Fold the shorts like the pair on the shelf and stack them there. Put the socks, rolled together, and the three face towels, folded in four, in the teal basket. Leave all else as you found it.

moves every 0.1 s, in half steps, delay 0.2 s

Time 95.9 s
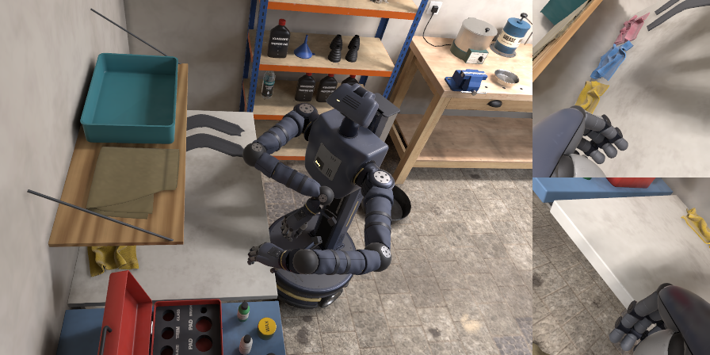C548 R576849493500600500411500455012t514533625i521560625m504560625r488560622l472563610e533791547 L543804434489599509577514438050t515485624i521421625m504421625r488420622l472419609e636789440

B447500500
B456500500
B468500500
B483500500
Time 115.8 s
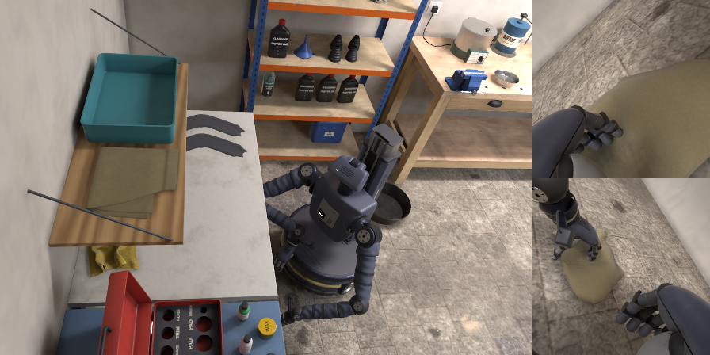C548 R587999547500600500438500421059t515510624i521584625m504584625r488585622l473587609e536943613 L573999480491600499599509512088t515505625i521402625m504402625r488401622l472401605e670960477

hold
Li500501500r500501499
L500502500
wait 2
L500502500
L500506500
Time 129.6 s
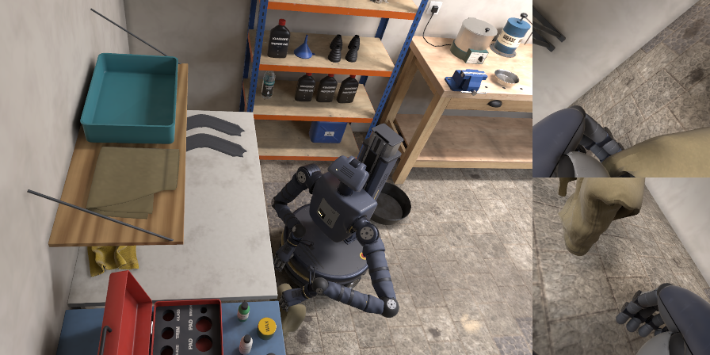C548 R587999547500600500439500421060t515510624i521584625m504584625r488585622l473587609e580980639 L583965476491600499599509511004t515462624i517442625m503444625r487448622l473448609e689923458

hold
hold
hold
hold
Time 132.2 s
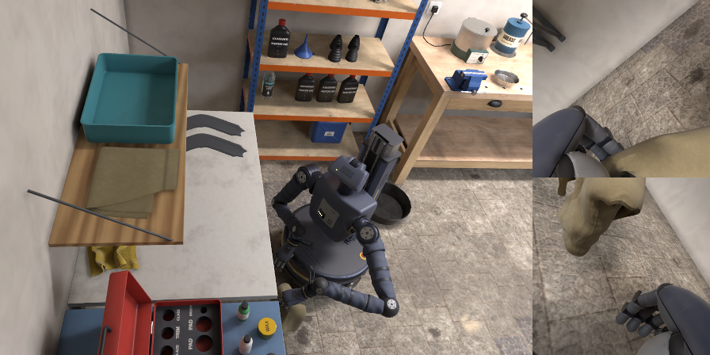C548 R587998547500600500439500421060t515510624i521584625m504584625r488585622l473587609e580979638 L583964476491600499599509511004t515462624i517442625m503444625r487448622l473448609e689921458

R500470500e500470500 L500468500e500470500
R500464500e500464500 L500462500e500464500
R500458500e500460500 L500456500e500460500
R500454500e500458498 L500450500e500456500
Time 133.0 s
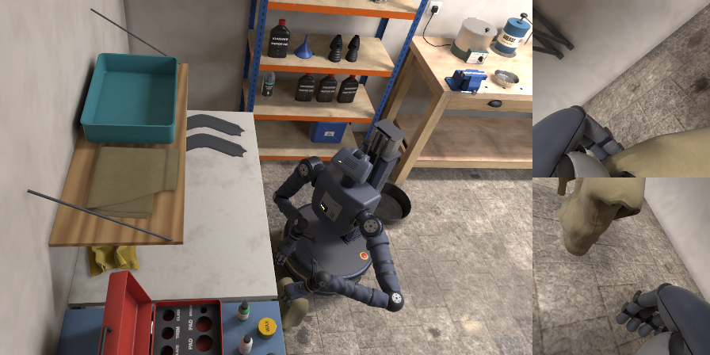C548 R587981547500600500439500421060t515510624i521584625m504584625r488585622l473587609e580964638 L583947476491600499599509511004t515462624i517442625m503444625r487448622l473448609e689905458

R500458502e500458500 L500456500e500458500
R500460500e500458500 L500458500e500458500
R500462500e500458500 L500460500e500460500
R500458500e502458500 L500458500e500458500
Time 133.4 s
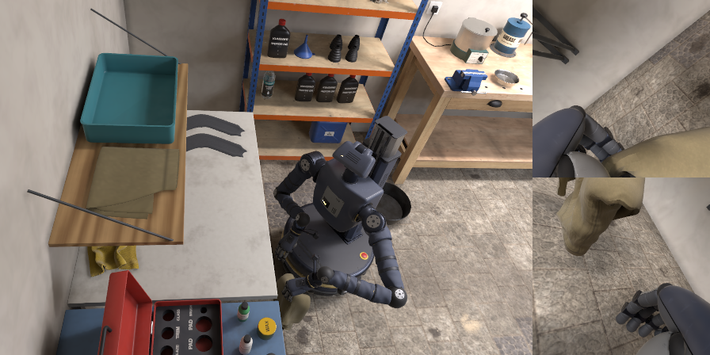C548 R587972547500600500439500421060t515510624i521584625m504584625r488585622l473587609e580955638 L583938476491600499599509511004t515462624i517442625m503444625r487448622l473448609e689896458

R500456500e502458500 L500454500e500456500
R500458500e500458500 L500456500e500456500
R500460500e500458500 L500458500e500460500
R500458500e500458500 L500456500e500458500
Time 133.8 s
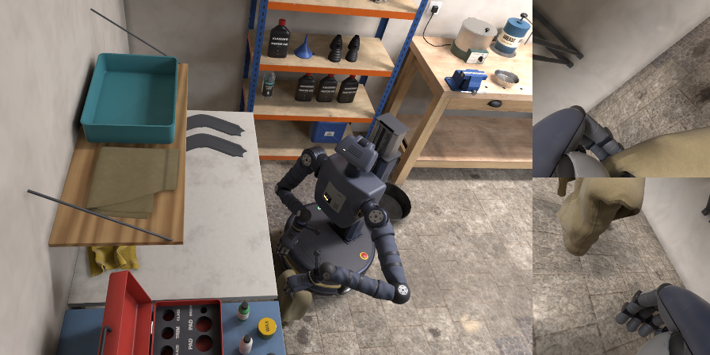C548 R587963547500600500439500421060t515510624i521584625m504584625r488585622l473587609e580946638 L583930476491600499599509511004t515462624i517442625m503444625r487448622l473448609e689887458

R500458500e500458500 L500456502e500458500
R500458502e500458500 L500456502e500458500
R500460502e500458500 L500458500e500460500
R500460500e500458500 L500458500e500458500
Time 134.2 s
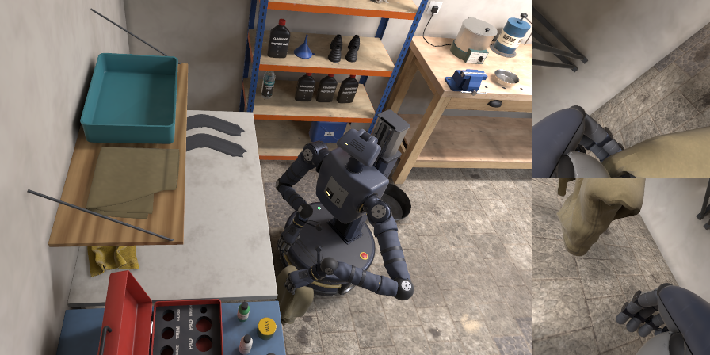C548 R587954547500600500439500421060t515510624i521584625m504584625r488585622l473587609e580937638 L583921476491600499599509511004t515462624i517442625m503444625r487448622l473448609e689878458

R500458500e500458498 L500456500e500456500
R500456500e500458498 L500454500e500458500
R500458500e500458500 L500456500e500458500
R500460500e500458500 L500458502e500458500
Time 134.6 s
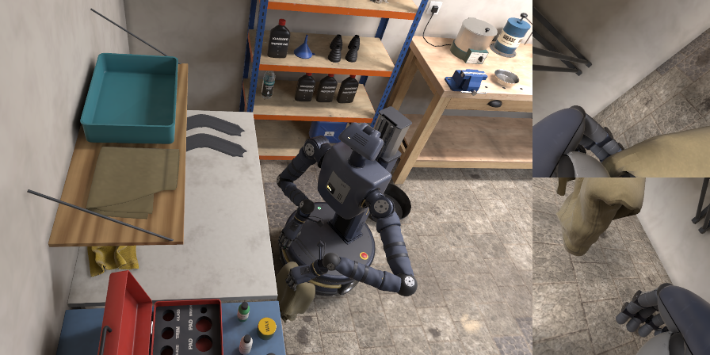C548 R587945547500600500439500421060t515510624i521584625m504584625r488585622l473587609e580928638 L583912476491600499599509511004t515462624i517442625m503444625r487448622l473448609e689869458

R500462500e500458500 L500458500e500458500
R500458500e502458500 L500456500e500458500
R500458500e502458500 L500458500e500458500
R500456502e500458498 L500456500e500458500
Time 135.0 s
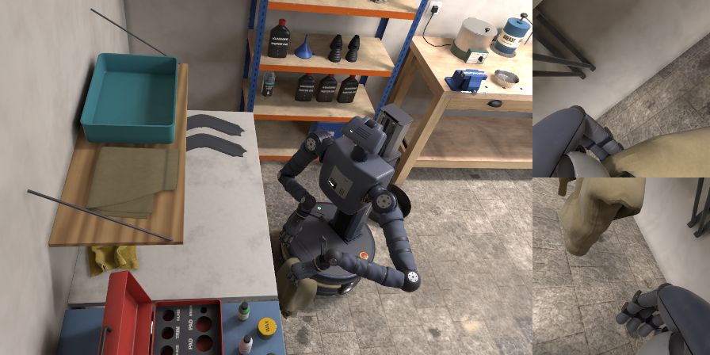C548 R587936547500600500439500421060t515510624i521584625m504584625r488585622l473587609e580919638 L583903476491600499599509511004t515462624i517442625m503444625r487448622l473448609e689860458

R500458502e500460500 L500458500e500460500
R500458500e500460498 L500456500e500460500
R500462500e500460500 L500458502e500460500
R500460500e500460500 L500458502e500460500
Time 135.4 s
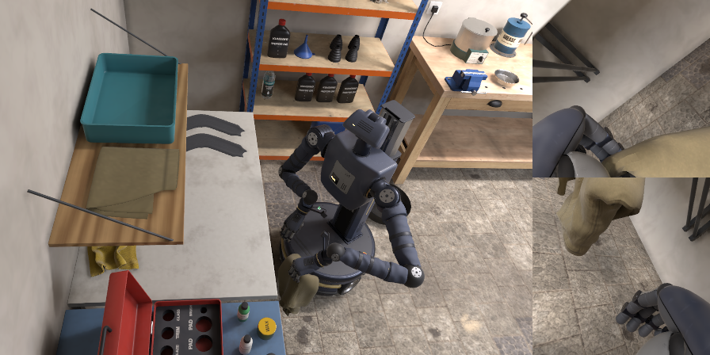C548 R587927547500600500439500421060t515510624i521584625m504584625r488585622l473587609e580910638 L583894476491600499599509512004t515462624i517442625m503444625r487448622l473448609e689852458

R500460500e500460500 L500458500e500460500
R500460500e500460500 L500458500e500458500
R500462500e500460500 L500460500e500460500
R500460502e500460500 L500458500e500460500
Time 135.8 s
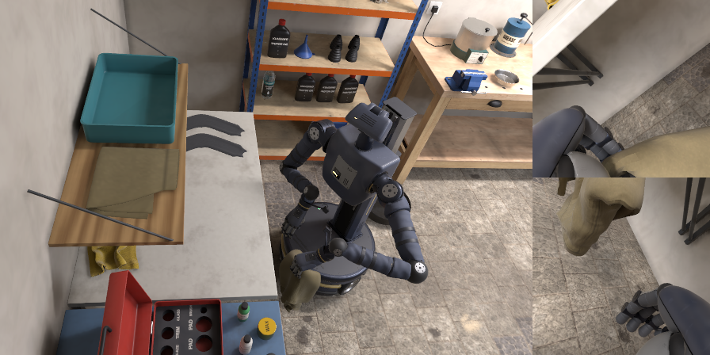C548 R587918547500600500439500421060t515510624i521584625m504584625r488585622l473587609e580902638 L583885476491600499599509511004t515462624i517442625m503444625r487448622l473448609e689843458

R500460502e500460500 L500458500e500460500
R500460500e500460498 L500458502e500460500
R500460500e500460498 L502460502e500460500
R500460500e502460500 L500460500e500460500
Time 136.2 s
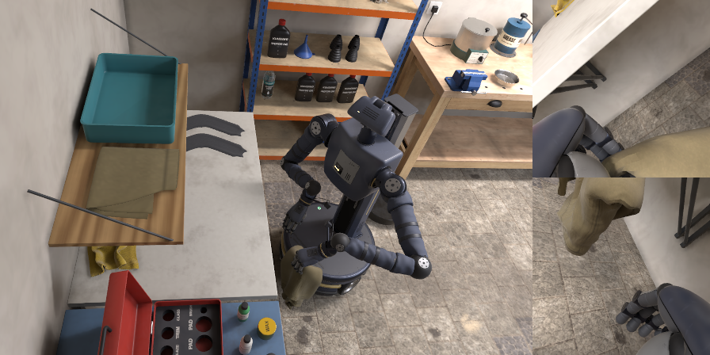C548 R587910547500600500439500421060t515510624i521584625m504584625r488585622l473587609e580893638 L583877476491600499599509511004t515462624i517442625m503444625r487448622l473448609e689835458

R500462500e502460502 L500460500e500460500
R500466500e500458502 L500464500e500462500
R500472500e501458504 L500470500e500464502
R500478502e501470504 L500476500e500472500
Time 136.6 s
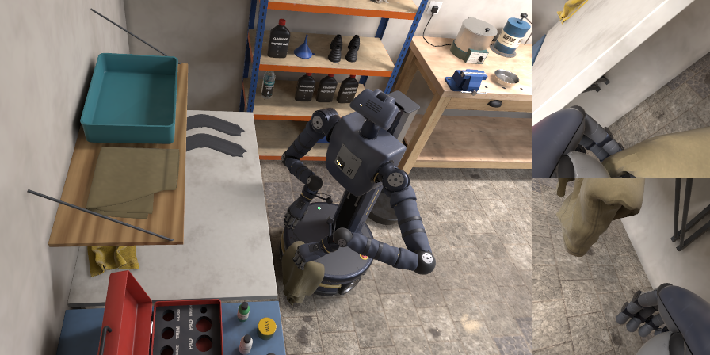C548 R587902547500600500439500421060t515510624i521584625m504584625r488585622l473587609e580884638 L583869476491600499599509511004t515462624i517442625m503444625r487448622l473448609e689826458

R500486502e500482502 L500482502e500482500
R500492500e500494498
Re500498498 L500494500
hold
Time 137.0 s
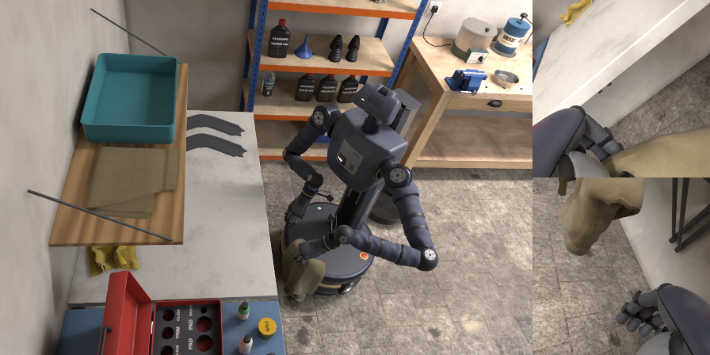C548 R587899547500600500439500421060t515510624i521584625m504584625r488585622l473587609e580880639 L583866476491600499599509511004t515462624i517442625m503444625r487448622l473448609e689822458

hold
hold
hold
hold
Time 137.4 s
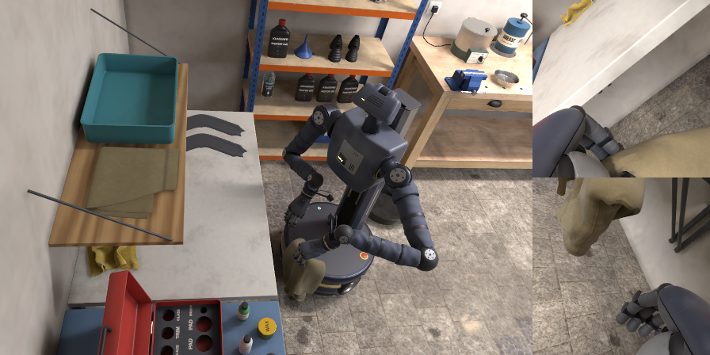C548 R587899547500600500439500421060t515510624i521584625m504584625r488585622l473587609e580880639 L583866476491600499599509511004t515462624i517442625m503444625r487448622l473448609e689822458

hold
hold
hold
hold
hold
